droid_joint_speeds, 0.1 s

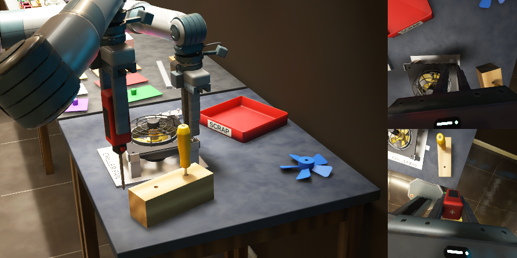R joints 145 66 -115 134 -57 95 -125, 368 -333 277, 1 0 -100, 17 -99 0, 42. L joints 91 5 -86 82 90 -95 84, 611 -76 108, 0 0 -100, 12 -99 -1, 23. Torso joints 599. Base. Camera 139 -1435 777, 30 86 -42, 94 -35 -3

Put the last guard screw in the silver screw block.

[0.00, 0.01, 0.00, 0.00, 0.00, 0.00, -0.01, 0.75, -0.05, -0.02, -0.02, -0.05, -0.05, 0.03, -0.03, 0.82, 0.000, 0.000, 0.000, 0.00]
